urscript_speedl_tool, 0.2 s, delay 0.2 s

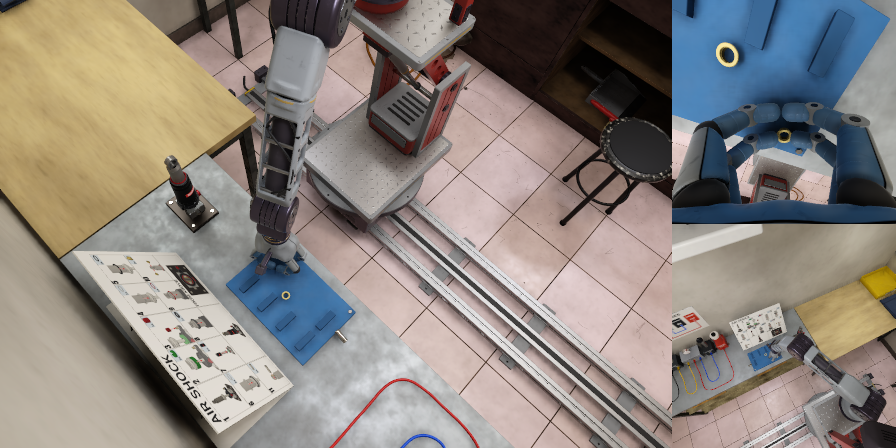R -77 1093 415, -2 100 -6, -94 0 35, 1, tips 18 -11 128, 18 6 127, -18 14 131, -18 -15 131. Base. Camera 1907, 5 90 43, 100 -6 0

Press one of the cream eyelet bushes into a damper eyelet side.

speedl(in_tool([0.004, 0.000, -0.079, 0.00, 0.00, 0.00]), a=5)
rq_move(240)
set_thumb([0.000, -0.005, 0.015])
set_index([0.000, 0.029, 0.019])
set_middle([0.000, 0.030, 0.019])
set_ring([0.000, -0.029, 0.019])
set_base([0.000, 0.000, 0.00])
